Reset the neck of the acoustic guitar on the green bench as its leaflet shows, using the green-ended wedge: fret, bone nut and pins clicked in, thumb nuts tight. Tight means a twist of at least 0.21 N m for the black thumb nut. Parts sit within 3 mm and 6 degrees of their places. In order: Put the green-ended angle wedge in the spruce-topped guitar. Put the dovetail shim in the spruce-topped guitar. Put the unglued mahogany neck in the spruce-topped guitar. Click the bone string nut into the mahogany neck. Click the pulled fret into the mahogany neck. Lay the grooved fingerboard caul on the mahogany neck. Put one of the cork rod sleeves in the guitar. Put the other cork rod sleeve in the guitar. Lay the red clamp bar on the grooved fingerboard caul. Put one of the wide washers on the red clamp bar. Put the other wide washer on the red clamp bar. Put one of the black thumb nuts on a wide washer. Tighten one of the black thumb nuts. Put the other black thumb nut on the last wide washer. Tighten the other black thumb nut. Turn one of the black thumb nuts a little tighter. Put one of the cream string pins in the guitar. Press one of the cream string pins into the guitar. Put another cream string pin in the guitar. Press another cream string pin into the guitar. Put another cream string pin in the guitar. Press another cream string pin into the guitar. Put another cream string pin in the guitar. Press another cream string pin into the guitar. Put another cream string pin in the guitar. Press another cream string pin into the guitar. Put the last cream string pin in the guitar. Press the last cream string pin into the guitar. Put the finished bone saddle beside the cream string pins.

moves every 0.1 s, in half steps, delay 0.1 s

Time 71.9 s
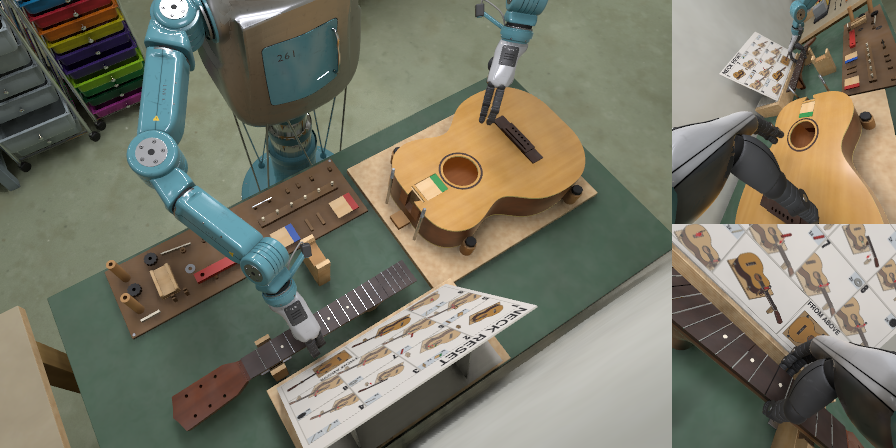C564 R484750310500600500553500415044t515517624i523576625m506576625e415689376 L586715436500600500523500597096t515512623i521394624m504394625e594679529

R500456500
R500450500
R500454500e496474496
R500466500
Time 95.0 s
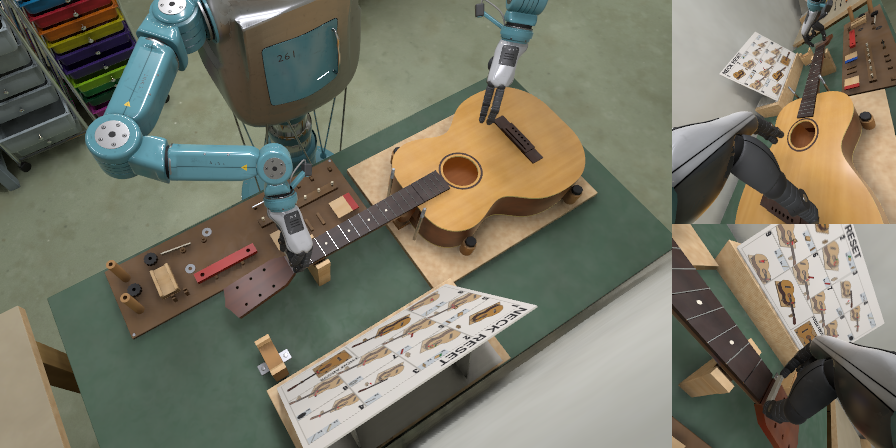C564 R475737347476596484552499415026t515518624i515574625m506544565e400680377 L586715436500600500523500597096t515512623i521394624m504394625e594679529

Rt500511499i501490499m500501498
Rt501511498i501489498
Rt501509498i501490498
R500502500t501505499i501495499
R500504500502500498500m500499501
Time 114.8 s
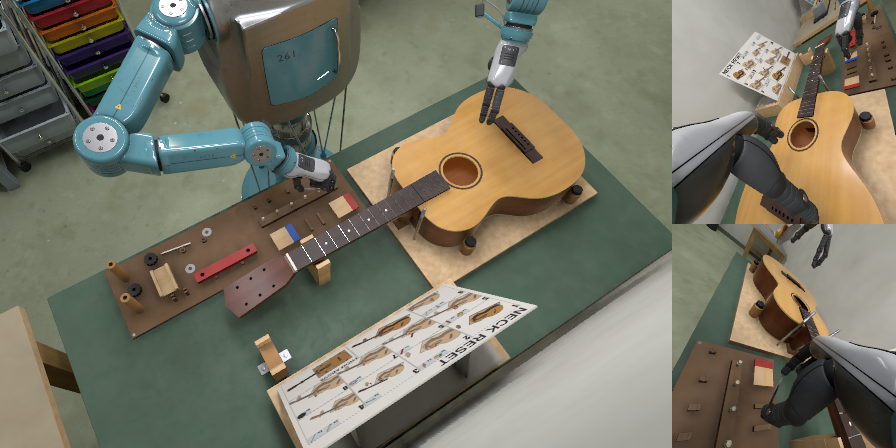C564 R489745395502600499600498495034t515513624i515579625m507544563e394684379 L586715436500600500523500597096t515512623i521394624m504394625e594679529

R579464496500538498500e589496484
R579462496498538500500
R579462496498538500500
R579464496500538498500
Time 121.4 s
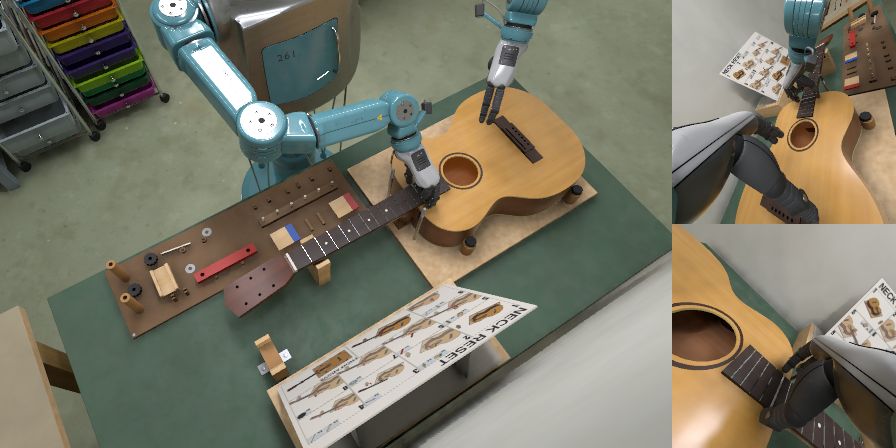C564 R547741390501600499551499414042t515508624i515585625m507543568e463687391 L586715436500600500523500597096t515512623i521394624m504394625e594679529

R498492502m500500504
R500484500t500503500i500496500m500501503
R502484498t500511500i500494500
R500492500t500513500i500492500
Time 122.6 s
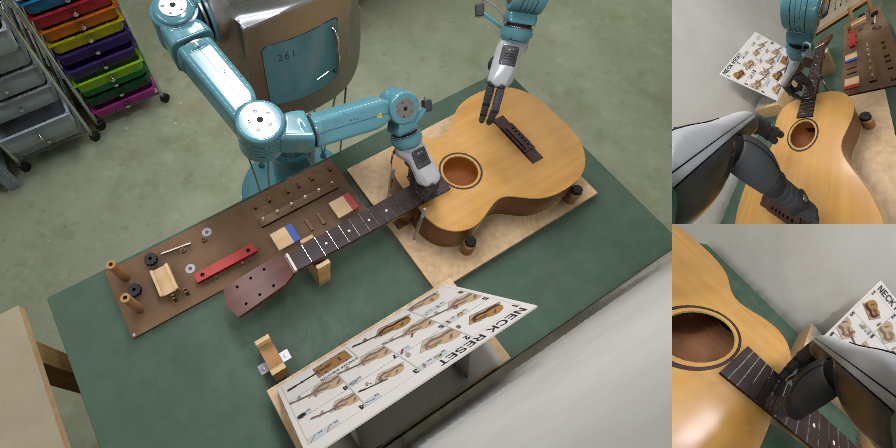C564 R547739390500600499552499415016t515524624i515568625m507544574e463687391 L586715436500600500523500597096t515512623i521394624m504394625e594679529

R498516500t502517496i503482495
Rm500500497
Rt502511498i501495499m500500497
Rt500491503i498515504m499500502
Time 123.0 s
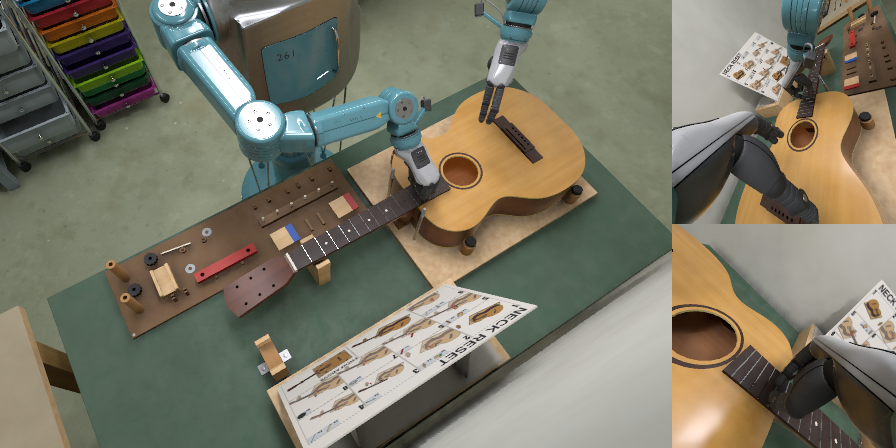C564 R547740391500600500553500415000t516536621i518551621m507544571e463687391 L586715437500600500523500597096t515512623i521394624m504394625e594679529

Rt499487504m500499504
R500510496t499485504i498513503m500499504
R498510498t499485503i498509502m500500502
R498498502t499485503i498508502
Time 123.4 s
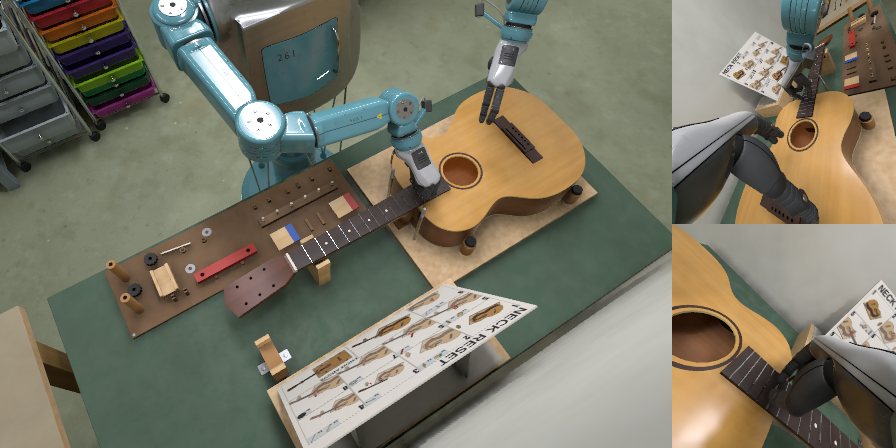C564 R547739390501600499552499415005t516533623i516562624m507543574e463687391 L586715436500600500523500597096t515512623i521394624m504394625e594679529

R494480502t498485502i498508502
R482458495500496500500t499490501i499506501
R465446487500488500500t500502499i500499500e458468467
R435460477500480500500t501507499e427474453
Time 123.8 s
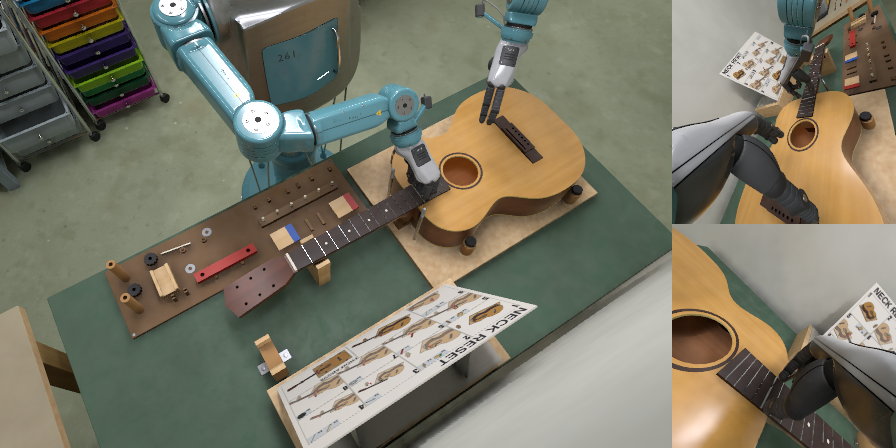C564 R544733389500600500554500416024t514518626i514571626m506544575e459683387 L586715436500600500523500597096t515512623i521394624m504394625e594679529

R412482472502474500500t501508499e400488447
R400500469502470500500e381500449
R396510468500470500500e377504459
R396514466500470502500e374504471
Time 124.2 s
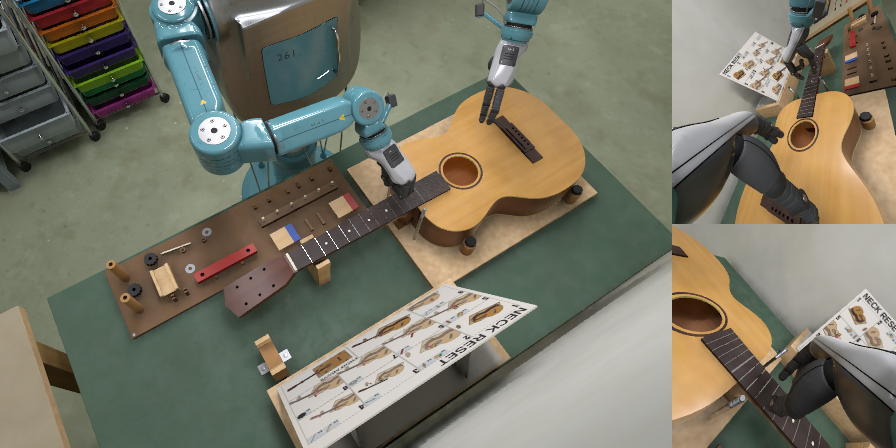C564 R526730384501600500569499428016t515525625i515568626m506544574e435682377 L586715436500600500523500597096t515512623i521394624m504394625e594679529

R398514467502470502500e371500483
R398514467502468502500
R396514468500468500500
R396512468500470500500
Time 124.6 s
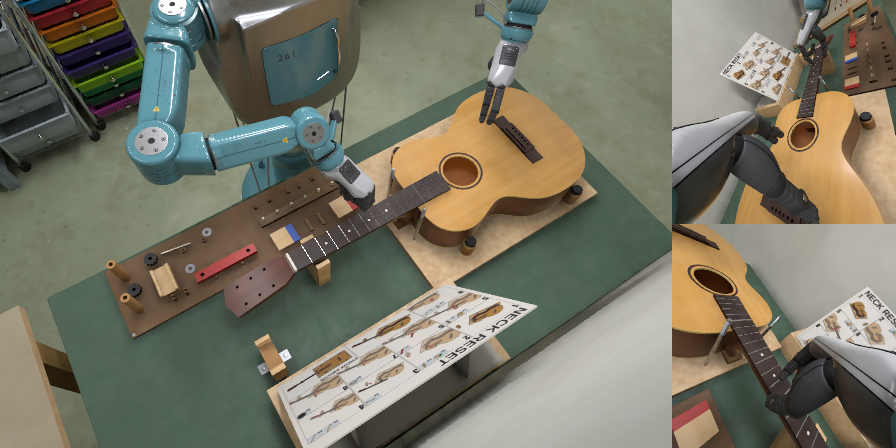C564 R504733377500600499584499446015t516526625i515568626m506544574e408682376 L586715436500600500523500597096t515512623i521394624m504394625e594679529

R398512467502470500500
R400516467502470502500
R400520467500470502500
R400524469500470502500
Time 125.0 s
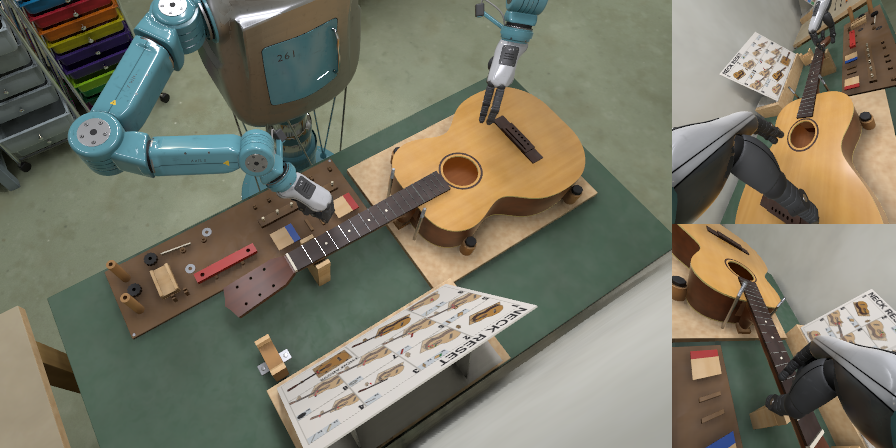C564 R482736370500600500594499466015t515526625i515568626m506544574e384681383 L586715436500600500523500597096t515512623i521394624m504394625e594679529

R400526467500470500500
R400526467500470500500
R400528467500468502500
R400526469500468502500
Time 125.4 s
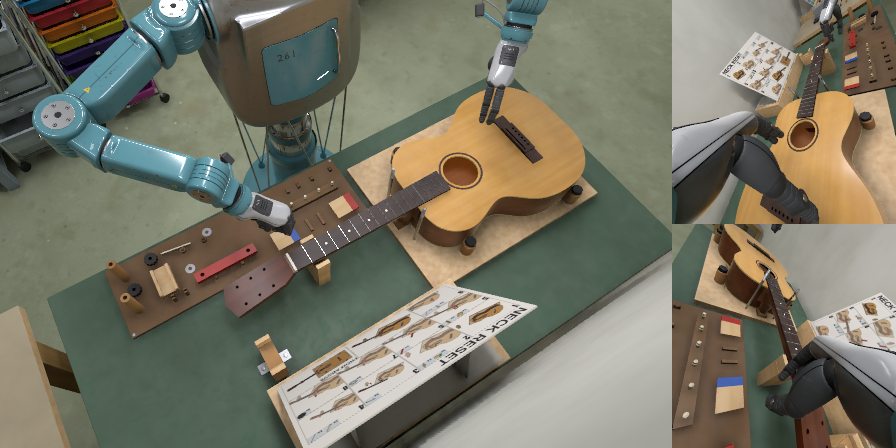C564 R461741363501600500599499487015t515526625i515568626m506544574e370681392 L586715436500600500523500597096t515512623i521394624m504394625e594679529

R400526469500470500500
R400526469500470500500
R400528469500468502500
R402526469500468502500
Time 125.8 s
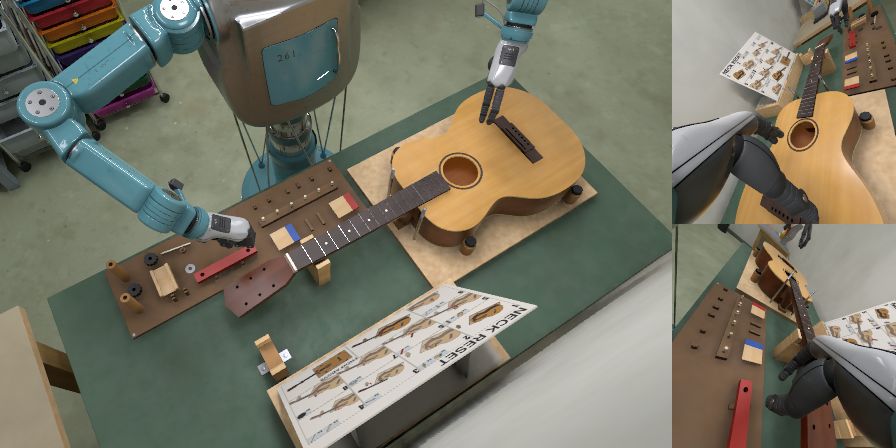C564 R439747357501600500600499509015t515526625i515568626m506544574e364680398 L586715436500600500523500597096t515512623i521394624m504394625e594679529

R402526469500468500500
R402528469500470500500
R402528469500470502500e513504487
R404526469500470502500
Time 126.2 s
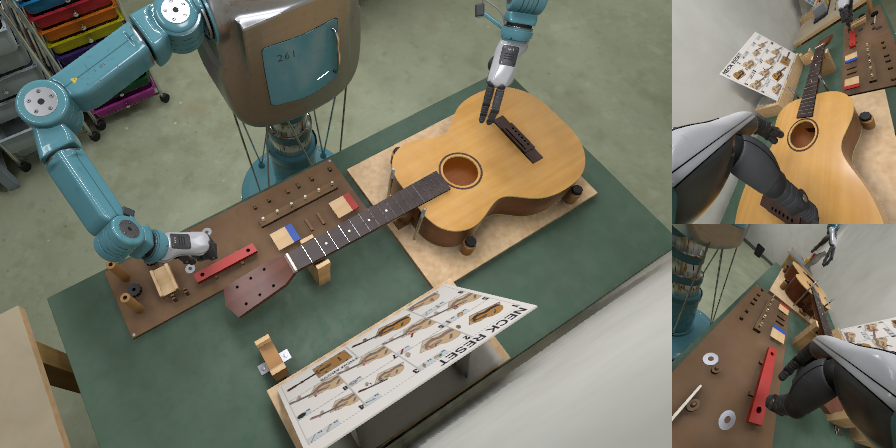C564 R418753351501600500595499531015t515526625i515568626m506544574e364681397 L586715436500600500523500597096t515512623i521394624m504394625e594679529

R410522469500472502500
R429520477500478502500
R451514484500484502500
R475508492
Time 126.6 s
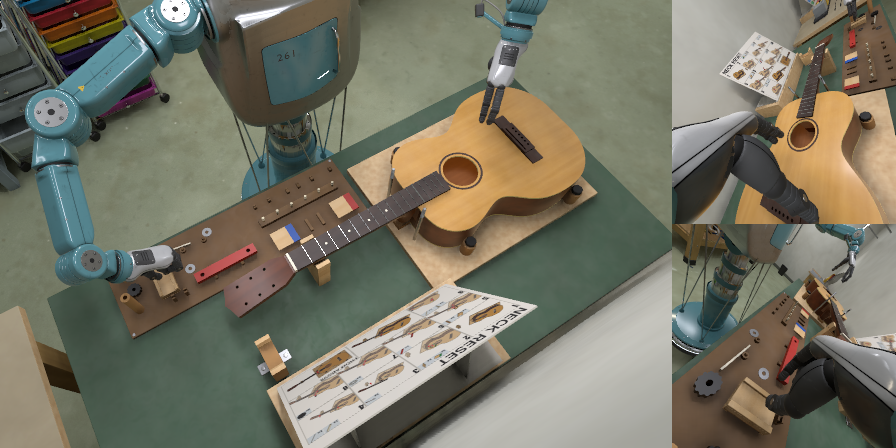C564 R402756345501600501589499546015t515526625i515568626m506544574e368683394 L586715436500600500523500597096t515512623i521394624m504394625e594679529

hold
R500502500498498502500
hold
R500500500500500500500
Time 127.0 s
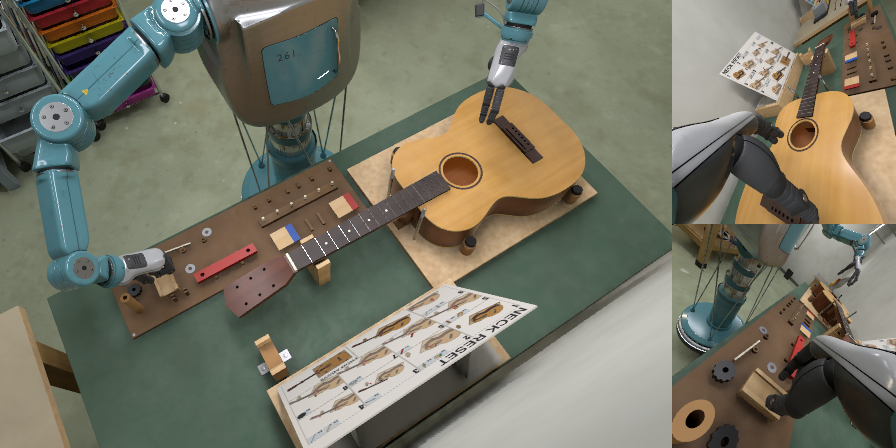C564 R399758345500600500587500550015t515526625i515568626m506544574e369684393 L586715436500600500523500597096t515512623i521394624m504394625e594679529

hold
hold
hold
Rt499497501i501505501m500500504
Rt499485502i500517502m499504521
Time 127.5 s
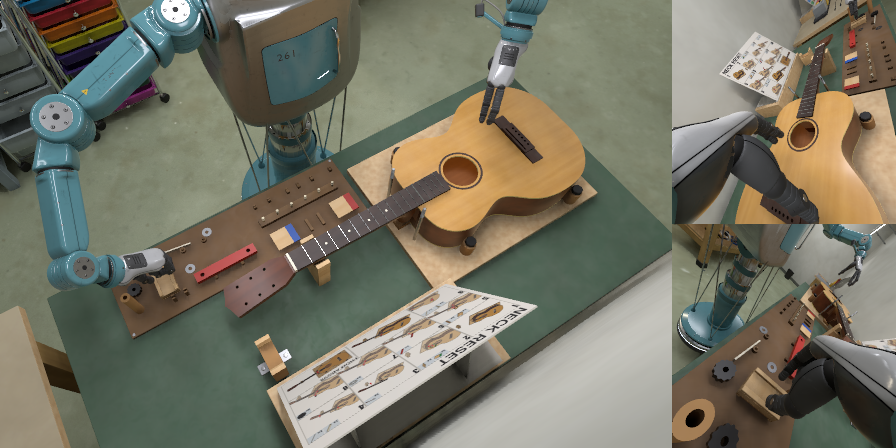C564 R399757345501600500587499550016t515525625i515569626m506543575e369684393 L586715436500600500523500597096t515512623i521394624m504394625e594679529

Rt500473501i505529501m498525543
Rt500469498i505529498m497548546
Rt501475496i507521496m501552530
Ri505511497m502542510
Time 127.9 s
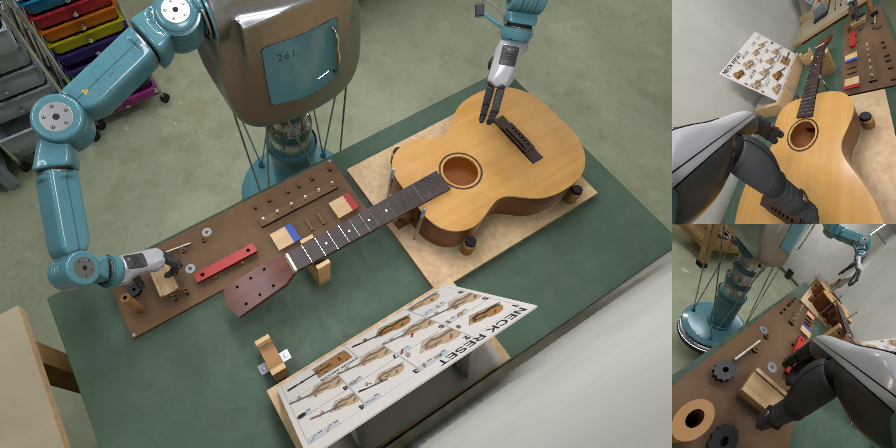C564 R399758345501600500587499550082t515495625i520600626m504584625e369684393 L586715436500600500523500597096t515512623i521394624m504394625e594679529

Rt500493498m503523500
Ri502504499
hold
Rm500501500
